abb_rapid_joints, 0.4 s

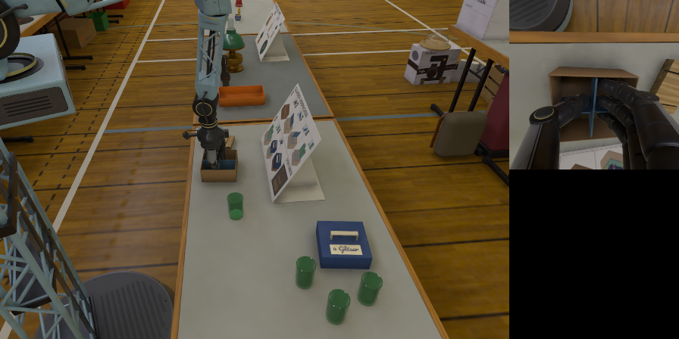R joints -1 75 13 110 36 -11 -95, 576 154 56, 8 11 -99, 44 89 14, 15, tips 0 -21 176, 30 17 178, 0 17 178, -30 17 178. Torso joints 813. Base. Camera 208 -919 893, 35 70 -62, 89 -46 -1
MoveAbsJ [-1.1,75.0,13.2,109.6,35.6,-11.3,-94.7], vmax, fine, tool0;
g_MoveTo 14.6;
Set_thumb [0.0,-20.8,175.8];
Set_index [30.3,17.3,177.9];
Set_middle [0.0,17.1,177.7];
Set_ring [-30.3,17.5,177.8];
Set_torso [812.9];
Set_base [0.0,0.0,0.0];

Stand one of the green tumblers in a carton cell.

MoveAbsJ [-0.8,72.0,12.6,111.8,37.8,-9.8,-97.2], vmax, fine, tool0;
g_MoveTo 31.5;
Set_thumb [0.0,-29.6,175.2];
Set_index [30.3,27.8,178.0];
Set_middle [0.0,28.1,177.7];
Set_ring [-30.3,27.3,178.0];
Set_base [0.2,0.0,0.0];
